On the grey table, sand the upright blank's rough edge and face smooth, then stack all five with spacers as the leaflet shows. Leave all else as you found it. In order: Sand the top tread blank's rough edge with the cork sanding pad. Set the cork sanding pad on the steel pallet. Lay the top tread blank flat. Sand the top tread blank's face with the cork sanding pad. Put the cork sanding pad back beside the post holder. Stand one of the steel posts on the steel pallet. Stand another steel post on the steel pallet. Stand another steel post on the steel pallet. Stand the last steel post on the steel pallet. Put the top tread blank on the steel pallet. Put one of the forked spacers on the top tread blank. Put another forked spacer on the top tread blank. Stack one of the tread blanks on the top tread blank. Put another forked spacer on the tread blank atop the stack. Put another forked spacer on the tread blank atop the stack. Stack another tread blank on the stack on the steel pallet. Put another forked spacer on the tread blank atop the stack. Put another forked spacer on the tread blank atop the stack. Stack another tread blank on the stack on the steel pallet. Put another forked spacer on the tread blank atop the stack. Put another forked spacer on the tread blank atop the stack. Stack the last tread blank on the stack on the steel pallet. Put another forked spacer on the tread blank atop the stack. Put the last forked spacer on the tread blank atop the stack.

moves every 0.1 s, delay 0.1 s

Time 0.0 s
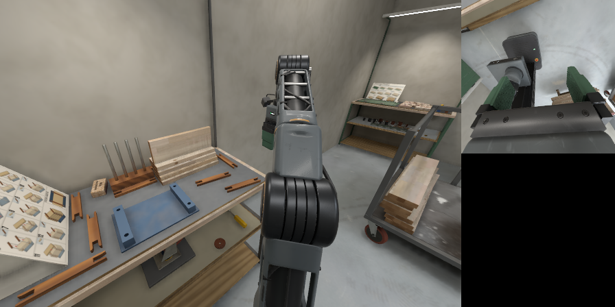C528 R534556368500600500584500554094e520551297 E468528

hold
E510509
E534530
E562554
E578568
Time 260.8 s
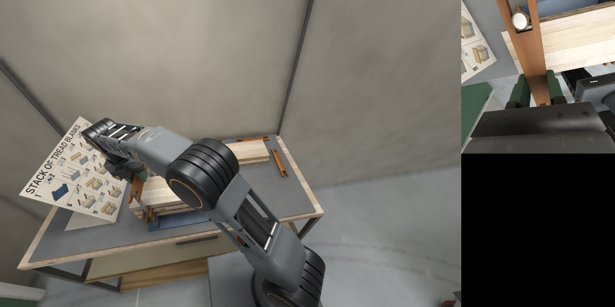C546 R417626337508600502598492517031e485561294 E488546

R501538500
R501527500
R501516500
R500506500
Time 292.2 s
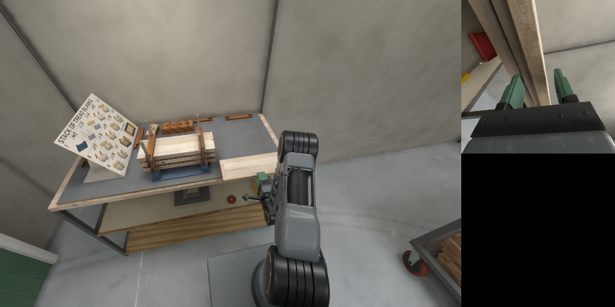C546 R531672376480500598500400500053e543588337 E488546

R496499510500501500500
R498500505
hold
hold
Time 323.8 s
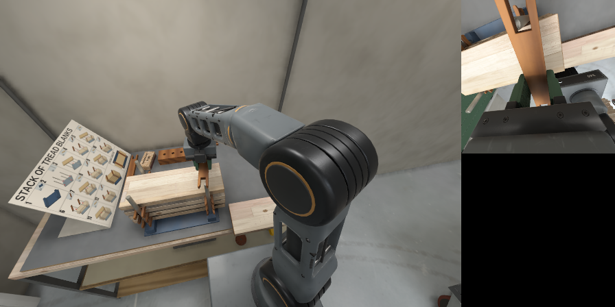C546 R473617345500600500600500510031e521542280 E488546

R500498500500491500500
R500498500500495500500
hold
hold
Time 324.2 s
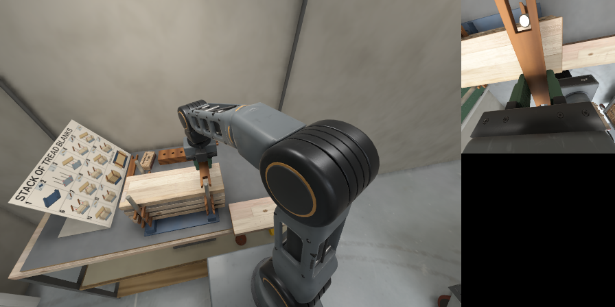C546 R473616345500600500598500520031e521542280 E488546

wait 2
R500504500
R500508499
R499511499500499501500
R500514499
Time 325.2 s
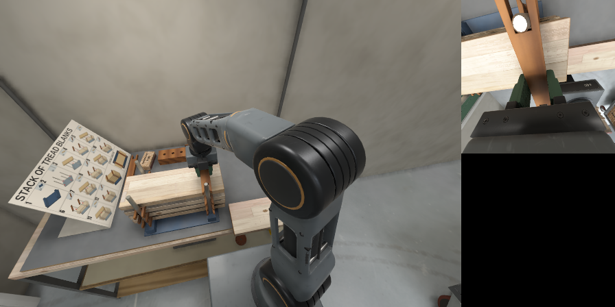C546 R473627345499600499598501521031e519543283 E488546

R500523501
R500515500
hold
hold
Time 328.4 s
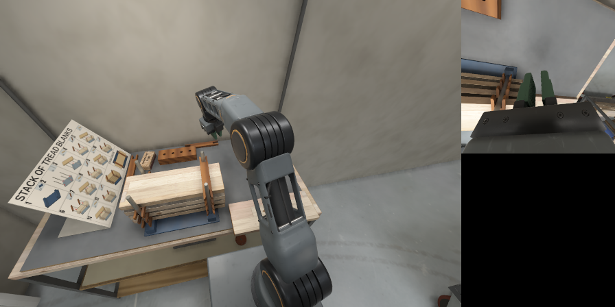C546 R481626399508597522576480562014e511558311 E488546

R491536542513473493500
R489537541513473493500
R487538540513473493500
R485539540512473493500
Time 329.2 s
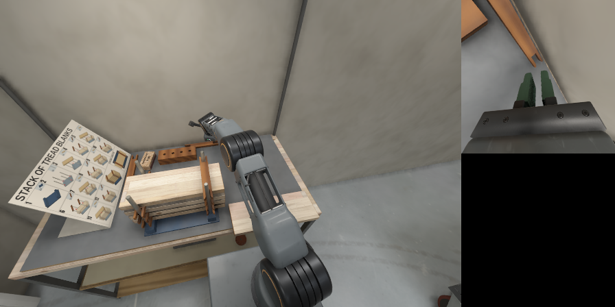C546 R471657433496583556508445583014e503584331 E488546

R486537531510480495500
R491530520507487497500
R496521508
R498511502
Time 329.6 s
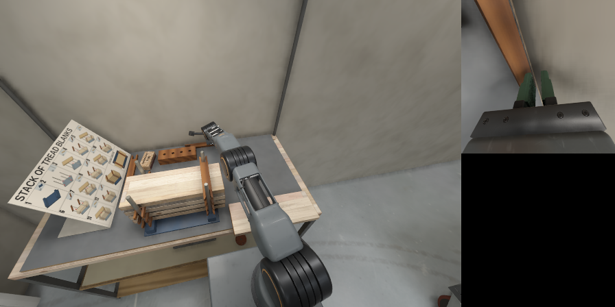C546 R466670444488577563485436575014e502605338 E488546

hold
hold
R500500500500499500500
hold
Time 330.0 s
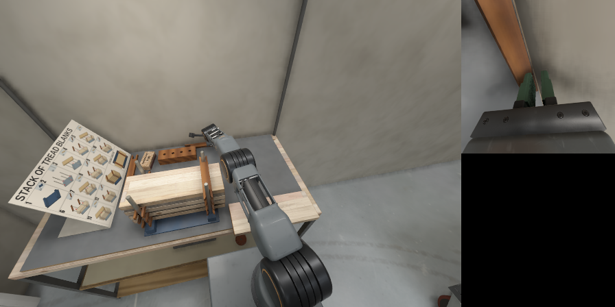C546 R466672444487577563485436575014e502608338 E488546

hold
hold
R500501499
R500502499
R500503500
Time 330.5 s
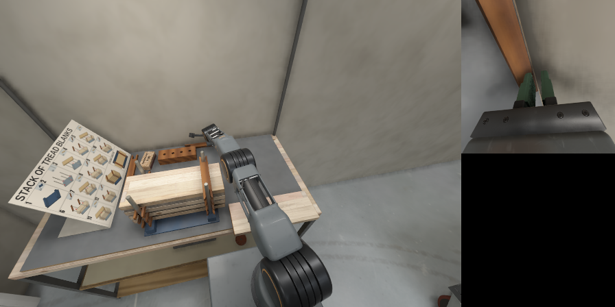C546 R466672444487577563485436575014e502608338 E488546

R500503500
R500503500
R500503500
R500504500
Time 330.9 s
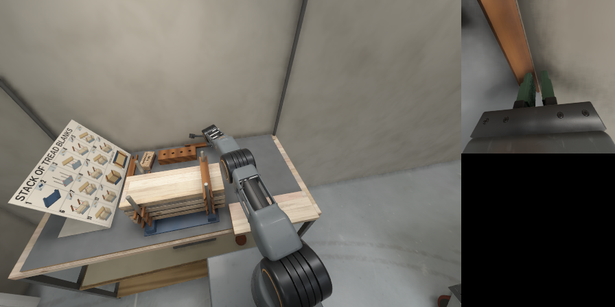C546 R466673444487577563485436575014e502609338 E488546

R500504500
R504505501
R510505502
R519505504
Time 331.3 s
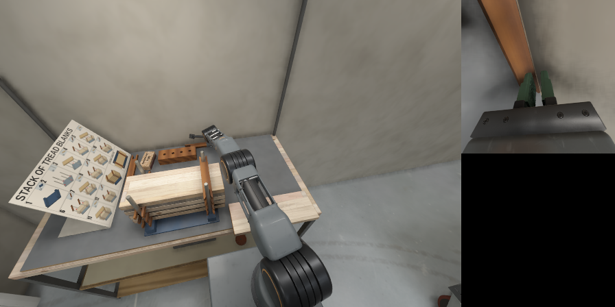C546 R466674445487576563485435575013e502609339 E488546

R527504505
R534504506
R536504507499501500500
R535504507
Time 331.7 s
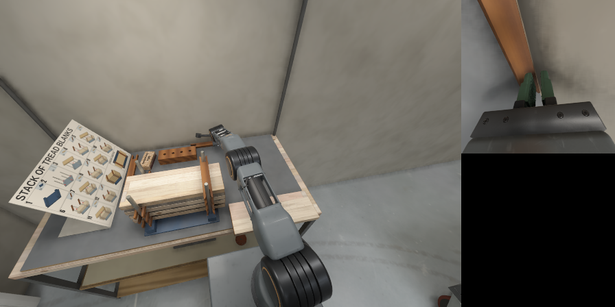C546 R476674447487576563485435575013e507606340 E488546

R536504507
R532504506
R525504505
R515504503
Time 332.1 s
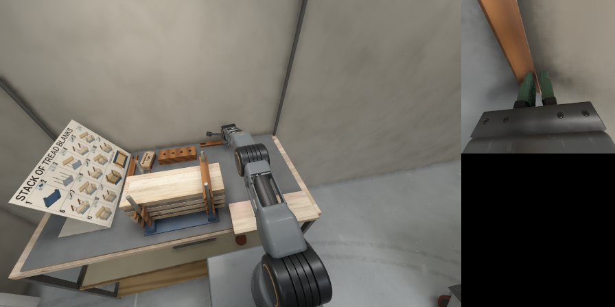C546 R489674450487576563485435575013e514605342 E488546

R508504501
hold
hold
hold
hold
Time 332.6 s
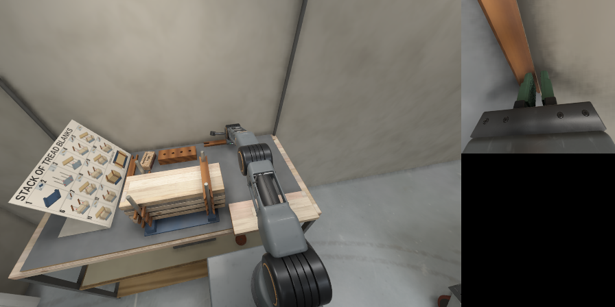C546 R493674450487576563485435575013e515605342 E488546

R502504496498500499500
R503505489494500498500
R504505479489500498500
R506506469485500497500
R507506462482500496500
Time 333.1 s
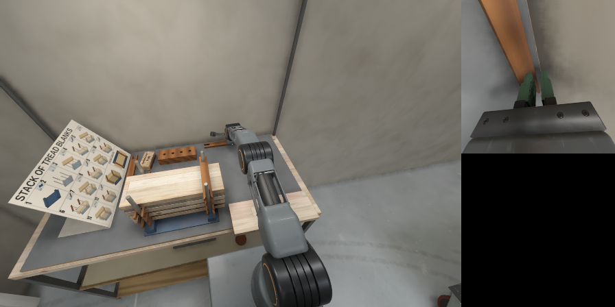C546 R494674446488581557484441579013e516601341 E488546

R507506460480500496500
R507506460480500496500
R508506460480500496500
R507506464482500496500
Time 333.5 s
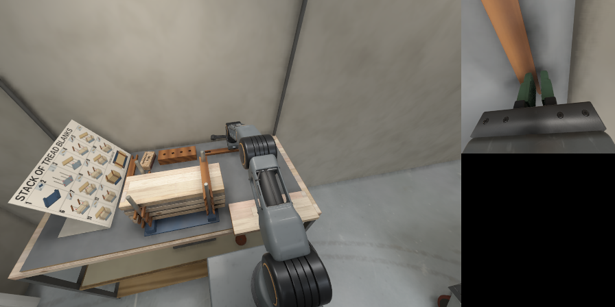C546 R497675430493593535482465592013e516592338 E488546

R505505472486500497500
R503504482491500498500
R502503491
hold
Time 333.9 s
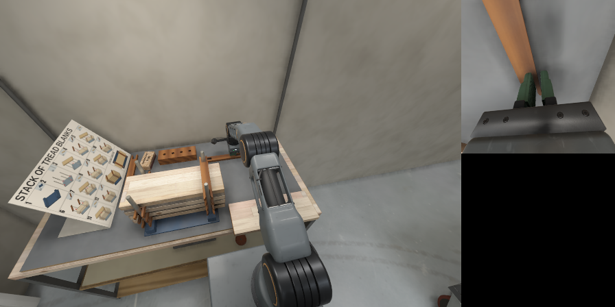C546 R499676419497599516481483597013e516589337 E488546

hold
R500503499
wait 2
R500494500
R499486499499500500539
R493479496496500499500
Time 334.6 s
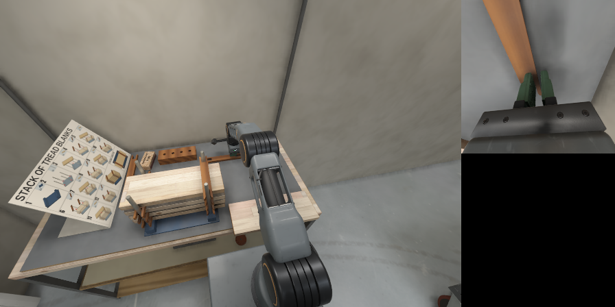C546 R499675418497599515481485597014e516588337 E488546

R486480491493500498500
R477484488491500498500
R474491487490500498500
R482502490493500499500
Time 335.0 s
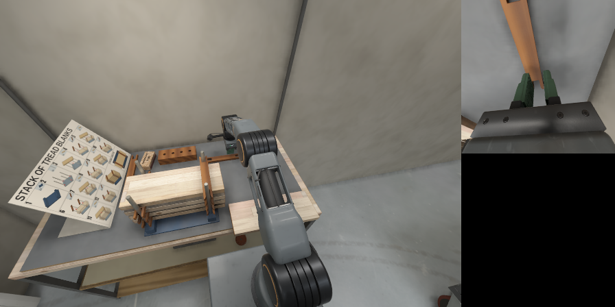C546 R494667415499600506480494598025e513587336 E488546

R492511496497500500500
R498510499499500500500
hold
hold
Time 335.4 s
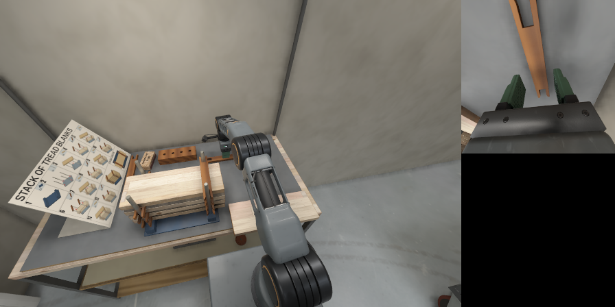C546 R488670412500600500480500598052e510591336 E488546

hold
hold
hold
R501505500
R501510500
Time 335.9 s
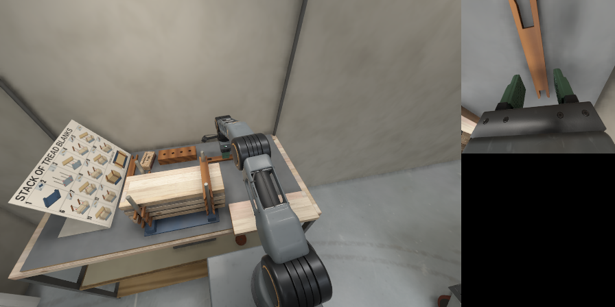C546 R488670412500600500480500598052e510591336 E488546

R501516500500501501500
R501519500
R501519500
R500514500
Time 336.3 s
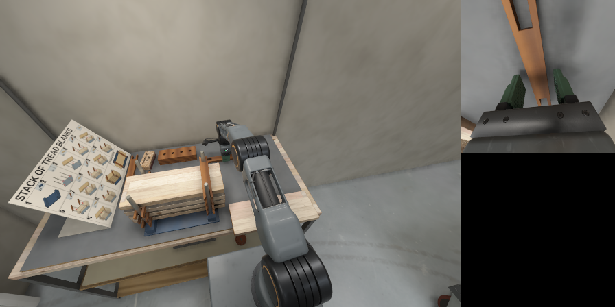C546 R489677412500600500481500598052e510594338 E488546

hold
R500502500
hold
R500500500500500500460
R500499500500500500460
R500499500500500500460
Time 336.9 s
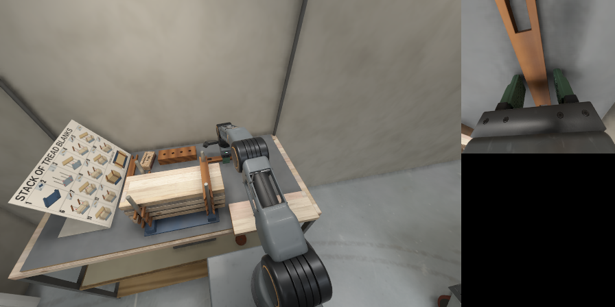C546 R489680412500600500481500598052e510596338 E488546

hold
R500500500500500500460
R500500500500500500463
hold
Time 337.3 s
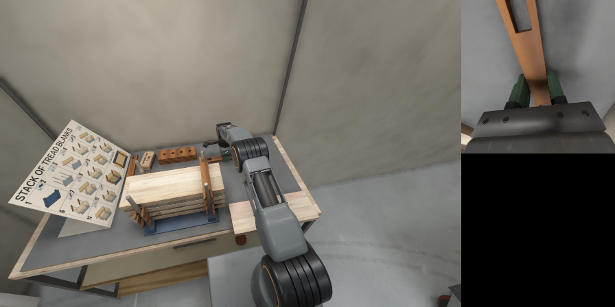C546 R489679412500600500481500598032e510596338 E488546

hold
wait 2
R500492500
R499483499
R496469496500502500500
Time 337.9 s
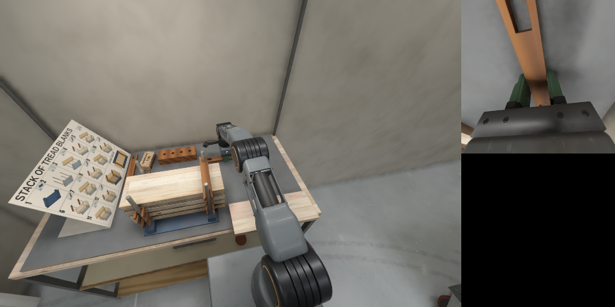C546 R489679412500600500481500598031e510595338 E488546

R492458492500504500500
R487451486500506500500
R482451481500507500500
R479453478500509500500
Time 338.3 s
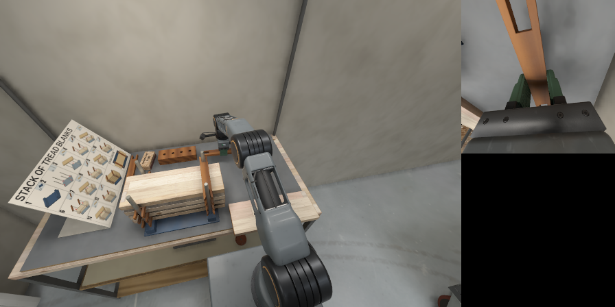C546 R486662409499600500487500599031e510584333 E488546

R477454477499511500500
R476455476499512500500
R474456476499512500500
R474458475500513500500
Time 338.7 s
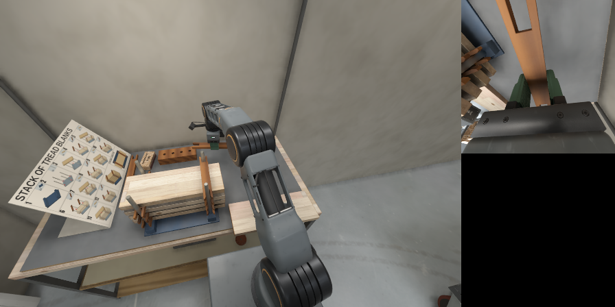C546 R476643399499600500502500600031e507571324 E488546

R473459474500514500500
R471461473499516500500
R469462472499517500500
R467466471500520500500
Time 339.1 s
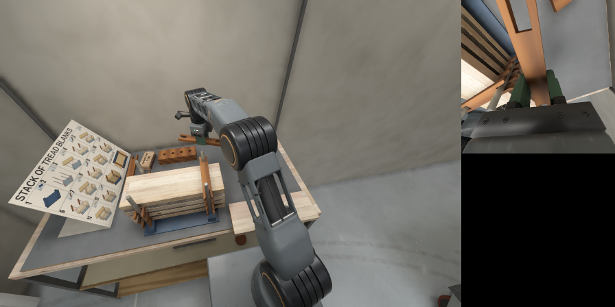C546 R465625388500600500522500597031e505563315 E488546

R466471469500522500500
R463478466500524500500
R462485463499526500500
R462492461499527500500
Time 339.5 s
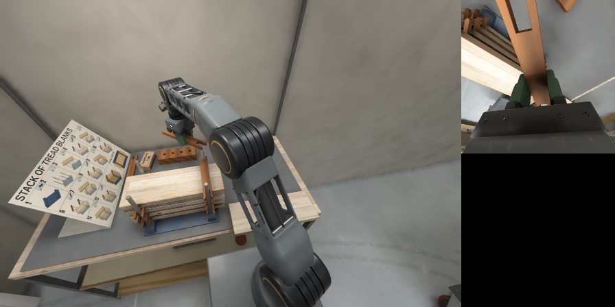C546 R450613375500600501552499585031e500559307 E488546

R462497459500527500500
R463501458500526500500
R464502457500525501500
R465502457500524501500
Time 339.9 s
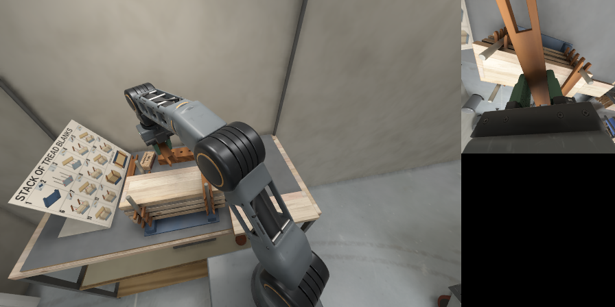C546 R434611357500600500581499559031e495557300 E488546

R465502457500522500500
R467502459500520500500
R472503464500517500500
R483506476499511500500
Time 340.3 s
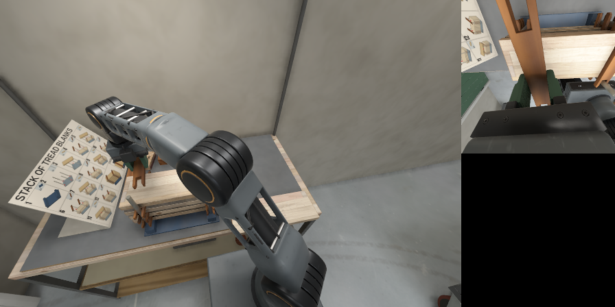C546 R419612339500600501595499530031e490557293 E488546

R492510489499505500500
R498508498
hold
R500500500
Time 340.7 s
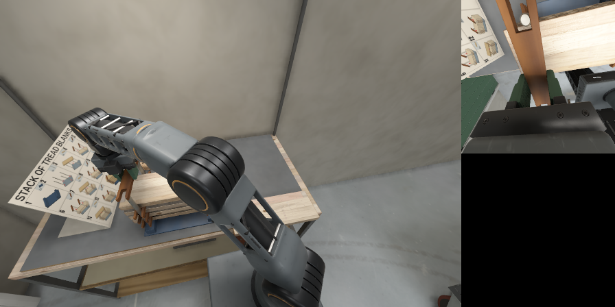C546 R414615333501600500598499520031e487558291 E488546

hold
hold
R501503500500500501500
R501507500
R500511501500500501500
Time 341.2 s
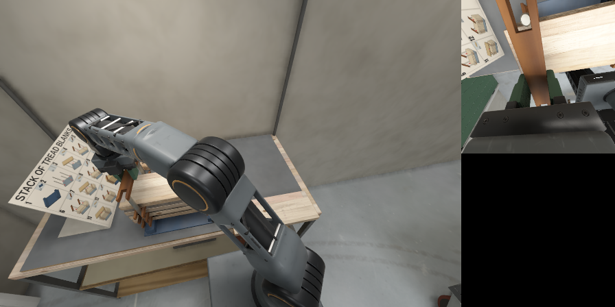C546 R414616333500600500598500520031e487558291 E488546

R500515501500500501500
R501518500
R501522500
R500528501
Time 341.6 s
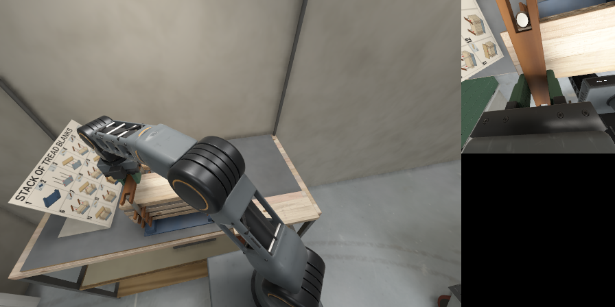C546 R414622333499600500598501520031e487558291 E488546

R500532501
R500525501
R500515500
R500506500
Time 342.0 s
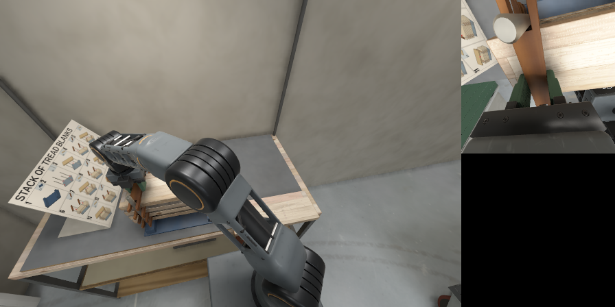C546 R414634333499600500598501520031e485561293 E488546

R500502500
hold
hold
hold
R500500500500500500511
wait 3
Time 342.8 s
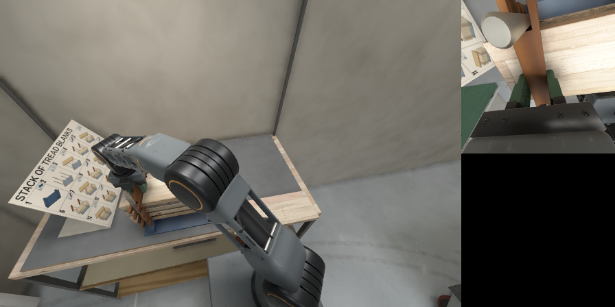C546 R414635333499600500598501520031e485561293 E488546

hold
hold
hold
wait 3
R501489500
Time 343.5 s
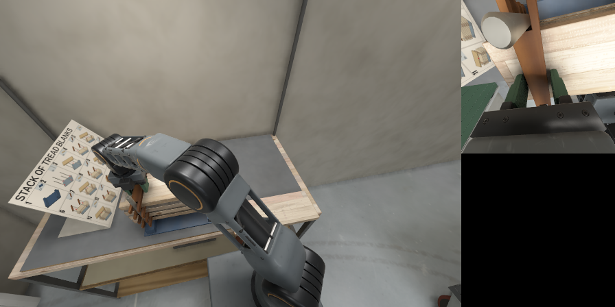C546 R414635333499600500598501520042e485561293 E488546

R502479502501499501500
R511474508504495505500
R521477515508491508500
R533477522512487510500
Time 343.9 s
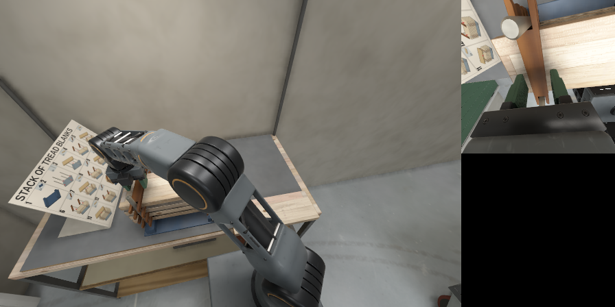C546 R416628335496600503597503523042e489558291 E488546

R540478525516484510500
R545479526519483510500
R546480525520484508500
R547481524522484506500
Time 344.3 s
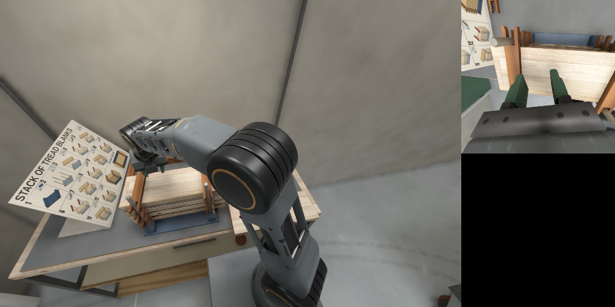C546 R432619345478595521589510545042e506546285 E488546

R548483523523485504500
R549485522525486501500
R550488523526486499500
R550493524527487496500
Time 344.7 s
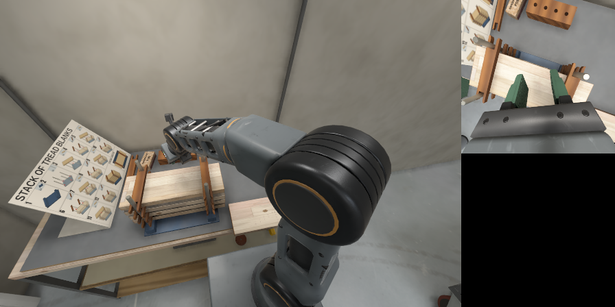C546 R452612354465582545576497565042e523541274 E488546

R550498526527489494500
R548505528527491491500
R548511530526492489500
R546517530525493488500
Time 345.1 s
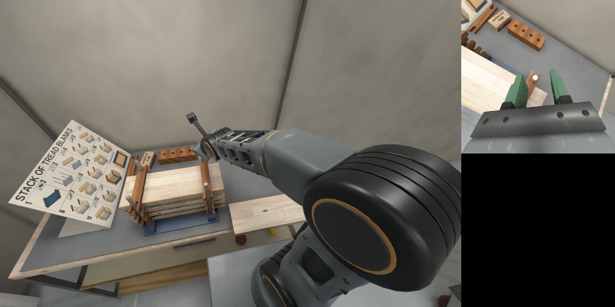C546 R473611365461562568562464569042e530540268 E488546

R545521529524494487500
R544526528523495486500
R543529524522496486500
R542533519521497486500
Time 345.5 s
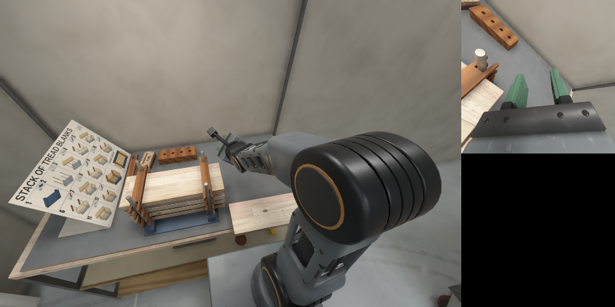C546 R491619377463542583545431556042e528541277 E488546

R542535513520498486500
R542536507519500486500
R542536502519501486500
R541536495518503486500
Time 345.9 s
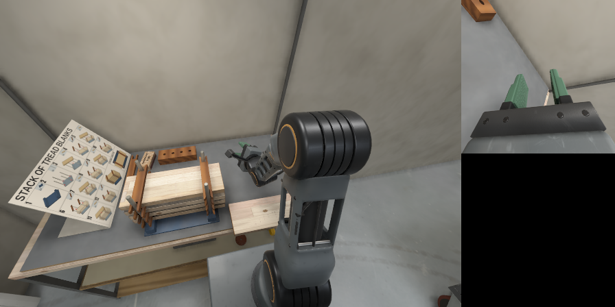C546 R509633382467524591527410533042e529547298 E488546

R540535490516504487500
R537533486514505487500
R534531484512506489500
R525524486509506492500
